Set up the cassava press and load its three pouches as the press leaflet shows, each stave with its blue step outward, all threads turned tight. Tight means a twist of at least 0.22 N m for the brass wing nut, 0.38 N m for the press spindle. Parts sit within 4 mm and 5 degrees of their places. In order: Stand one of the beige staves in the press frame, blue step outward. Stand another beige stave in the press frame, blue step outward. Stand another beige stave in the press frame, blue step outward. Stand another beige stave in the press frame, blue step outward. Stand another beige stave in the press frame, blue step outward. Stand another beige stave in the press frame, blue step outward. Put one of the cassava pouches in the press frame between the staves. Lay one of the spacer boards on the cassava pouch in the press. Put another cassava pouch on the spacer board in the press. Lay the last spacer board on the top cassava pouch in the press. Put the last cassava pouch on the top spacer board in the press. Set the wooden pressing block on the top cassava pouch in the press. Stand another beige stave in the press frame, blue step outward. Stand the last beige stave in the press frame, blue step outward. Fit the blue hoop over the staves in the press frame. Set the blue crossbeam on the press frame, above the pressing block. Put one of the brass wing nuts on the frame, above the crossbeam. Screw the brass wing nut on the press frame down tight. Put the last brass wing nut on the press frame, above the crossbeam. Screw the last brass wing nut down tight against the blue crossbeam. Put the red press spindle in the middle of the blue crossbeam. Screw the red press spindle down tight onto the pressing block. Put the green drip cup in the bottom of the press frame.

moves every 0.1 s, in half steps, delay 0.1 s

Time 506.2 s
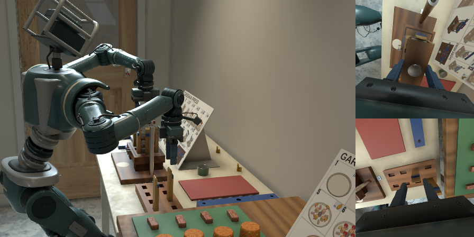C515 R500622573500600500526500404042e451584519 L471611663500600500596500527056e421550719

L500516500
L500520500500502500500
L500520500
L500520500
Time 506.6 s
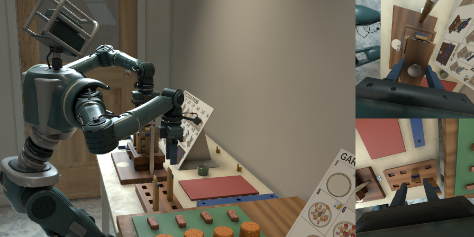C515 R500622573500600500526500404042e451584519 L471615663500600500597500526056e421552719

L500522500
L500520500
L500516500
L500508500
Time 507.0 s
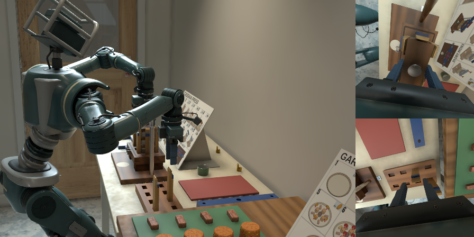C515 R500622573500600500526500404042e451584519 L471619663500600500597500526056e422554719

hold
hold
L500504500500500500510
L500504500500500500508
hold
